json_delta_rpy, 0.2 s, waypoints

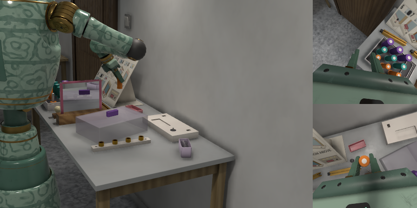R 420 -321 198, 36 -39 -85, -71 -71 2, 26. L 544 292 203, 60 -17 -78, -25 -97 1, 34. Base. Camera -1317 -1070 634, 91 29 -28, 31 -95 3

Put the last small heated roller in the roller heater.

{"right": {"position": {"x": 9.2, "y": 57.6, "z": -0.4}, "rotation": {"roll": 0.5, "pitch": 0.1, "yaw": 9.0}, "grip": 0.19}, "left": {"position": {"x": -0.1, "y": 0.0, "z": 0.2}}, "base": {"forward": 0.0, "left": 0.1, "turn_left": 0.0}}
